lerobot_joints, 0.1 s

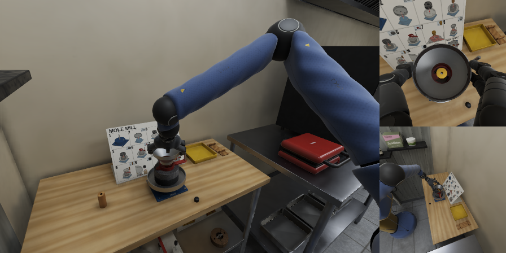R joints 129 7 -124 110 -72 -8 -62, 826 -13 221, 61 -25 -75, -37 -93 1, 124, tips 0 -76 177, 15 70 178, -15 70 178. Torso joints 622. Base. Camera 146 287 666, 78 -49 -39, -51 -86 5
{"j1.pos": 129.5, "j2.pos": 7.3, "j3.pos": -123.8, "j4.pos": 109.8, "j5.pos": -72.1, "j6.pos": -8.1, "j7.pos": -62.0, "grip.pos": 81, "thumb_x.pos": 0.0, "thumb_y.pos": -75.9, "thumb_z.pos": 177.1, "index_x.pos": 15.2, "index_y.pos": 70.3, "index_z.pos": 178.0, "middle_x.pos": -15.2, "middle_y.pos": 70.3, "middle_z.pos": 178.2, "t1.pos": 622.5, "forward.pos": 0.0, "left.pos": 0.0, "turn_left.pos": 0.0}

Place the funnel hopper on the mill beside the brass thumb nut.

{"j1.pos": 129.2, "j2.pos": 7.3, "j3.pos": -123.8, "j4.pos": 110.0, "j5.pos": -72.0, "j6.pos": -8.4, "j7.pos": -62.0, "grip.pos": 71, "thumb_x.pos": 0.0, "thumb_y.pos": -61.5, "thumb_z.pos": 178.9, "index_x.pos": 15.2, "index_y.pos": 59.5, "index_z.pos": 179.0, "middle_x.pos": -15.2, "middle_y.pos": 59.7, "middle_z.pos": 179.2, "t1.pos": 622.5, "forward.pos": 0.0, "left.pos": 0.1, "turn_left.pos": 0.0}
